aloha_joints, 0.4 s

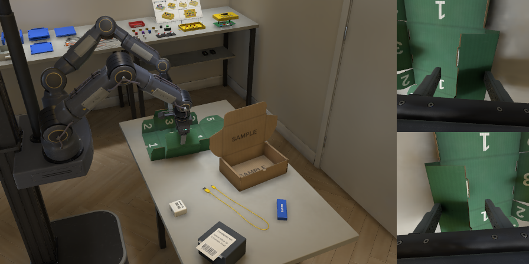R joints -3 51 -5 81 5 48 -1, 557 -127 110, 1 33 -94, 3 94 33, 76. L joints 5 54 15 79 -17 50 14, 562 90 110, -1 -33 -94, 2 94 -33, 75. Torso joints 562. Base. Camera 194 -1553 1085, 25 80 -55, 95 -31 -2
[0.085, 0.944, 0.265, 1.373, -0.296, 0.869, 0.249, 0.68, -0.059, 0.882, -0.088, 1.421, 0.080, 0.831, -0.022, 0.69, 0.562, 0.000, 0.000, 0.000]

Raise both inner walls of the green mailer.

[0.052, 0.964, 0.269, 1.368, -0.285, 0.851, 0.276, 0.68, -0.087, 0.896, -0.075, 1.422, 0.092, 0.814, 0.003, 0.69, 0.562, 0.000, 0.000, 0.000]
